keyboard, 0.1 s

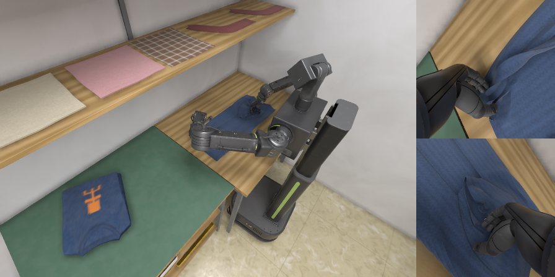R 371 959 1090, 31 93 -21, -77 37 52, 32, tips 13 17 105, 18 62 106, 3 61 105, -11 62 102, -23 64 92. L -37 957 844, 26 93 -27, 65 -38 -66, 32, tips 13 -17 104, 18 -61 105, 3 -62 105, -11 -62 102, -24 -64 92. Base. Camera 1766, 2 75 66, 100 -2 0

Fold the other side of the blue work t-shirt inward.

L> d2 s2
